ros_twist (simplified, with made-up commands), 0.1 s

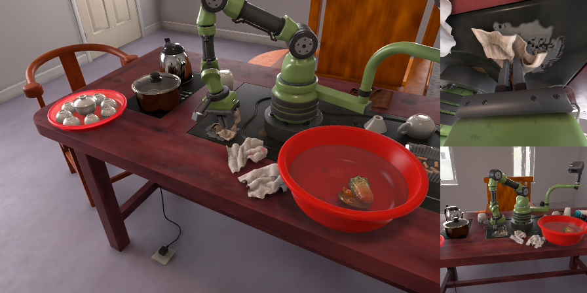R 144 -142 22, -18 18 -97, 22 -95 -22, 4. Camera 784 471 593, -56 -57 -60, -69 72 -4

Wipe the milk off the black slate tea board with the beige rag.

twist: {linear: {x: 0.031, y: -0.083, z: 0.001}, angular: {x: 0.00, y: 0.00, z: 0.00}}
gripper: {position: 0.000}
